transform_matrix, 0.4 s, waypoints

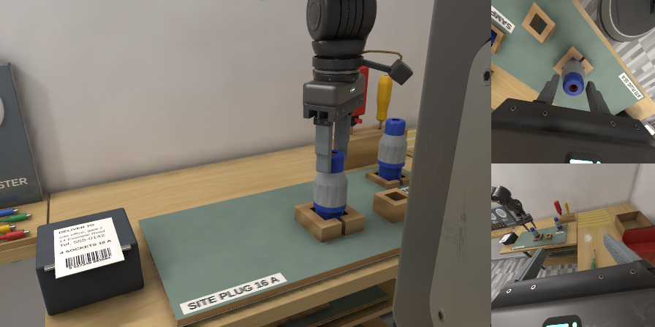R 320 -503 382, 82 47 -34, 49 -87 -1, 110. L 586 93 133, 0 0 -100, -81 58 0, 51. Camera 21 225 355, 93 0 -37, -1 -100 -3
right matrix: 0.299 0.493 0.817 0.320 0.157 -0.870 0.467 -0.503 0.941 -0.011 -0.338 0.382; gripper: 0.110
left matrix: -0.584 -0.812 -0.001 0.586 -0.812 0.584 -0.001 0.093 0.002 0.000 -1.000 0.133; gripper: 0.051

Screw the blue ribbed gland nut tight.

left matrix: -0.544 -0.839 0.007 0.586 -0.839 0.544 0.002 0.094 -0.005 -0.005 -1.000 0.147; gripper: 0.054
